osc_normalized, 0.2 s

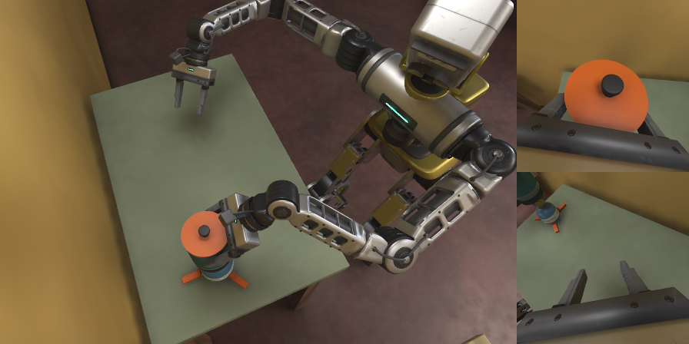R 500 -393 176, 53 37 -76, 58 -82 0, 60. L 661 -6 216, 72 -29 -63, -37 -93 1, 95. Base. Camera 711 265 961, -28 -41 -87, -82 57 0

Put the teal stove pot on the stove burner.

[0.000, 0.000, 0.000, 0.000, 0.000, 0.000, -0.09, 0.001, -0.001, -0.005, 0.000, 0.000, 0.000, -1.00, 0.000, 0.000, 0.000]
